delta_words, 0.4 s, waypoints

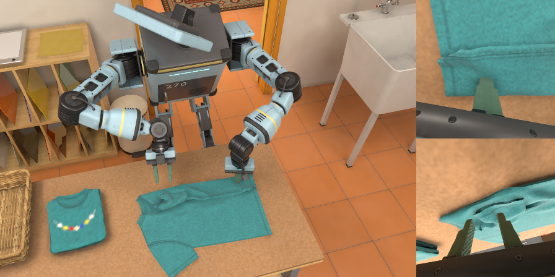R -174 1184 841, 8 84 -54, 99 -3 10, 40. L 121 1232 872, 0 100 0, -100 0 5, 0. Base. Camera 2048, 0 75 67, 100 0 0

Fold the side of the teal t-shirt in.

R left 2 up 1 near 6 tipnear 1 ccw 4 tipleft 1 L down 2 away 1 tipaway 0
